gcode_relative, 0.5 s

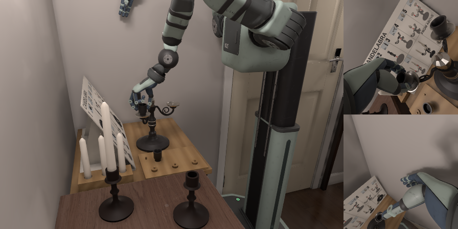R 516 -208 539, 32 34 -89, 20 -94 -29, 81, tips 13 -10 103, 18 89 104, 3 90 105, -11 90 102. L 472 38 203, 0 1 -100, -99 12 1, 28, tips 13 -20 105, 20 -59 106, 5 -62 105, -8 -34 55. Base. Camera 515 883 515, -16 -91 -38, -98 18 -1

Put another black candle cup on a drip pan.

T1 G91 G1 X0.0 Y1.8 Z0.3
T2 G91 G1 X-0.4 Y-0.1 Z-0.6 A-0.7 B0.3 C-54.5 S11.1
T2 M100 (thumb) -1.0 -5.1 -1.3
T2 M100 (index) -0.6 3.0 -0.3
T2 M100 (middle) 0.0 1.7 -0.7
T2 M100 (ring) 0.0 0.0 -2.9
